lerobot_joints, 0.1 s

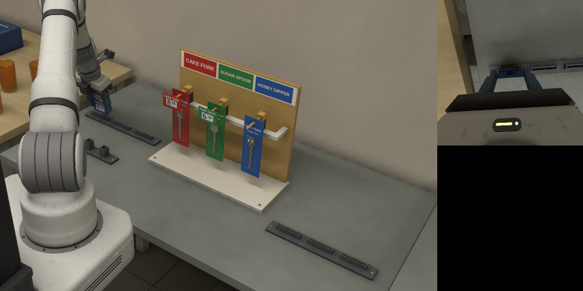R joints -36 56 81 -18 33 55, 630 369 54, 26 -2 -97, -8 -100 0, 57. Torso joints 526. Camera -557 -663 933, 74 38 -55, 48 -87 5
{"j1.pos": -36.1, "j2.pos": 55.6, "j3.pos": 80.8, "j4.pos": -17.9, "j5.pos": 33.4, "j6.pos": 54.9, "grip.pos": 52, "t1.pos": 525.9}

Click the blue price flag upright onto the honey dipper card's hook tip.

{"j1.pos": -35.5, "j2.pos": 51.2, "j3.pos": 84.3, "j4.pos": -17.3, "j5.pos": 34.0, "j6.pos": 53.8, "grip.pos": 43, "t1.pos": 525.9}
